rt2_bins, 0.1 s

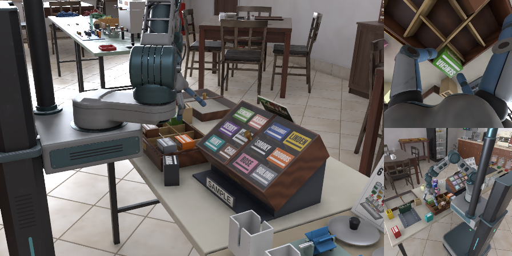R 395 262 85, 1 0 -100, -1 100 0, 72, tips 0 -46 157, 126 0 136, 0 45 157, -126 0 136. Base. Camera -165 -1065 594, 40 84 -37, 90 -43 1

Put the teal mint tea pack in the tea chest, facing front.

0 121 133 138 128 128 146 141 128 128 128 128 128 128 128 128 128 128 128 128 128 128 128
